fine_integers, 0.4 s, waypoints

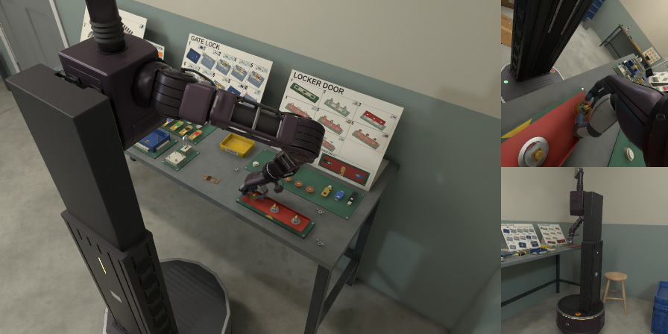R 290 -226 824, 0 1 -100, -37 93 0, 17, tips 14 19 90, 14 60 92, 5 36 61, -9 34 52, -18 33 48. Base. Camera -445 -742 1803, 59 43 -68, 59 -81 0
28972,-22630,82414,-5899,30804,83,1693,1385,1853,9047,1382,5995,9183,527,3618,6090,-874,3388,5243,-1799,3285,4803,0,0,0

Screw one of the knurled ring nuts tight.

28865,-22558,82436,-20059,24247,19,1707,1392,1823,9054,1372,5986,9186,528,3633,6146,-873,3388,5545,-1749,3260,4866,-5,-3,-1
